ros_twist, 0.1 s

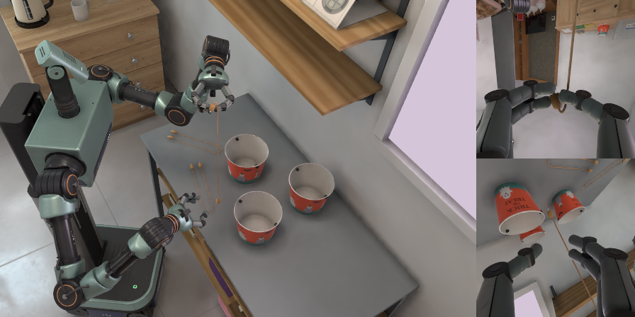R 491 -175 300, 44 76 -48, -67 63 39, 38, tips 0 -28 145, 12 27 146, -12 27 146. L 524 -85 662, 7 -98 -18, 100 7 0, 6, tips 0 13 130, 12 -8 130, -12 -13 131. Base. Camera 637 -1000 1576, -2 63 -77, 100 8 4

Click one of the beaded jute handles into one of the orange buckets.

right_twist: {linear: {x: 0.000, y: 0.000, z: 0.000}, angular: {x: 0.00, y: 0.00, z: 0.00}}
right_gripper: {position: 0.038}
right_thumb: {thumb_x: 0.000, thumb_y: 0.000, thumb_z: 0.000}
right_index: {index_x: 0.000, index_y: 0.000, index_z: 0.000}
right_middle: {middle_x: 0.000, middle_y: 0.000, middle_z: 0.000}
left_twist: {linear: {x: 0.000, y: 0.000, z: 0.000}, angular: {x: 0.00, y: 0.00, z: 0.00}}
left_gripper: {position: 0.000}
left_thumb: {thumb_x: 0.000, thumb_y: 0.000, thumb_z: 0.000}
left_index: {index_x: 0.000, index_y: 0.000, index_z: 0.000}
left_middle: {middle_x: 0.000, middle_y: 0.000, middle_z: 0.000}
cmd_vel: {linear: {x: 0.000, y: 0.000}, angular: {z: 0.00}}
